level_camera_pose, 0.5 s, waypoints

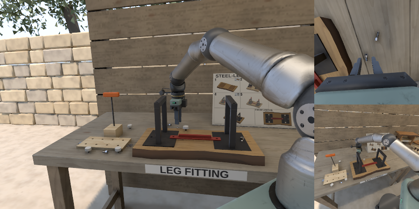R 94 308 965, 0 100 1, 38 0 93, 30. Camera 355, -1 22 98, 100 4 0
R524577491500600501538500593030

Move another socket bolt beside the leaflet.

R523585491
